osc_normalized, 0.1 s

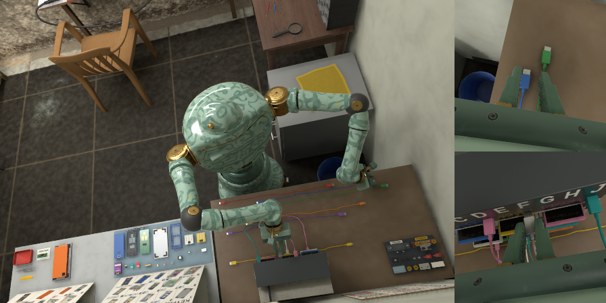R 598 -84 197, 60 -23 -77, -36 -93 0, 14. L 529 450 47, 24 60 -77, 93 -37 1, 25. Base. Camera 727 -106 1577, -41 3 -91, 48 86 -18

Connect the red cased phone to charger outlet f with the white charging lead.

[0.028, -0.015, -0.005, 0.000, 0.000, 0.000, 1.00, 0.000, 0.000, 0.000, 0.000, 0.000, 0.000, 0.55, 0.000, 0.000, 0.000]
